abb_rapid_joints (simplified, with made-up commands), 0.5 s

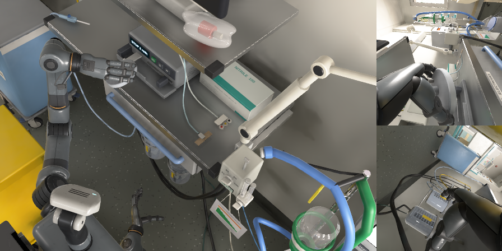R joints 9 20 -73 83 -95 -40 34, 418 108 444, 99 -7 -14, 7 100 1, 96, tips 17 -30 112, 31 122 113, 6 124 114, -20 123 111. L joints 48 57 35 94 -89 96 120, 481 336 1075, 80 -13 -58, -15 90 -41, 96, tips 17 11 121, 30 -115 118, 6 -115 119, -19 -112 118. Torso joints 328. Camera -51 -443 2136, 43 36 -83, 71 -70 6
T_ROB_R: MoveAbsJ [8.8,20.1,-73.4,83.4,-94.7,-39.7,34.5], v10, fine, tool0;
T_ROB_R: g_MoveTo 96.0;
T_ROB_R: Set_thumb [16.7,-30.3,112.5];
T_ROB_R: Set_index [30.9,122.3,112.9];
T_ROB_R: Set_middle [5.6,123.8,113.8];
T_ROB_R: Set_ring [-19.7,123.4,110.6];
T_ROB_L: MoveAbsJ [48.3,57.4,34.7,93.6,-89.0,96.4,119.9], v10, fine, tool0;
T_ROB_L: g_MoveTo 96.0;
T_ROB_L: Set_thumb [17.0,11.1,121.3];
T_ROB_L: Set_index [30.0,-114.7,118.0];
T_ROB_L: Set_middle [5.6,-115.2,119.0];
T_ROB_L: Set_ring [-18.5,-112.0,118.1];
Set_torso [328.0];

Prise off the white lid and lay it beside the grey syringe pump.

T_ROB_R: MoveAbsJ [8.5,20.3,-73.2,84.0,-94.3,-39.6,33.8], v10, fine, tool0;
T_ROB_R: Set_thumb [16.8,-30.2,112.5];
T_ROB_R: Set_index [31.0,122.3,112.9];
T_ROB_R: Set_middle [5.6,124.4,113.6];
T_ROB_R: Set_ring [-19.8,123.6,110.0];
T_ROB_L: MoveAbsJ [51.1,67.9,31.8,78.2,-99.6,93.2,110.7], v300, fine, tool0;
T_ROB_L: g_MoveTo 94.3;
T_ROB_L: Set_thumb [19.0,-19.7,123.8];
T_ROB_L: Set_index [29.1,-94.0,124.0];
T_ROB_L: Set_middle [4.6,-106.6,120.7];
T_ROB_L: Set_ring [-18.7,-111.9,118.2];
Set_torso [325.0];
